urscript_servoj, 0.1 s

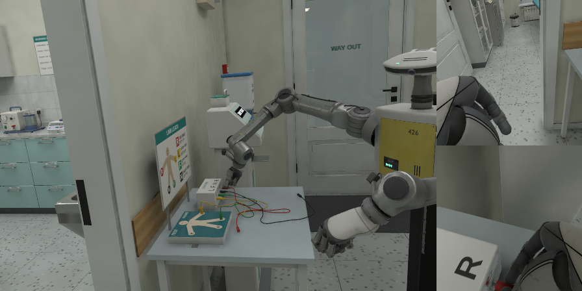R joints 81 95 -118 83 -104 47 -28, 523 -698 44, 55 1 -83, -50 -80 -34, 0, tips 18 41 122, 19 62 123, 7 48 68, -11 46 60. L joints 82 82 -93 127 64 -29 74, 601 206 185, -9 -42 -90, -97 22 0, 10, tips 17 -32 123, 18 -70 124, 7 -47 80, -11 -43 71. Torso joints 657. Base. Camera 1110 830 652, -34 -91 -23, -93 37 -8
servoj([1.4149, 1.6533, -2.0528, 1.4535, -1.8099, 0.8274, -0.4810]) # right
rq_move(255) # right
set_thumb([0.018, 0.041, 0.122]) # right
set_index([0.019, 0.062, 0.123]) # right
set_middle([0.007, 0.048, 0.068]) # right
set_ring([-0.011, 0.046, 0.060]) # right
servoj([1.4316, 1.4397, -1.6170, 2.2165, 1.1108, -0.5059, 1.2978]) # left
rq_move(230) # left
set_thumb([0.017, -0.032, 0.123]) # left
set_index([0.018, -0.070, 0.124]) # left
set_middle([0.007, -0.047, 0.080]) # left
set_ring([-0.011, -0.043, 0.071]) # left
set_torso([0.657])
set_base([0.000, 0.000, 0.0000])

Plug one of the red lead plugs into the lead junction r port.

servoj([1.4117, 1.6470, -2.0509, 1.4399, -1.8035, 0.8216, -0.4887]) # right
rq_move(254) # right
set_thumb([0.022, 0.066, 0.109]) # right
set_index([0.024, 0.040, 0.110]) # right
servoj([1.4315, 1.4383, -1.6170, 2.2154, 1.1105, -0.5060, 1.2981]) # left
set_index([0.018, -0.069, 0.124]) # left
set_ring([-0.011, -0.044, 0.070]) # left
set_base([0.000, 0.000, 0.0003])
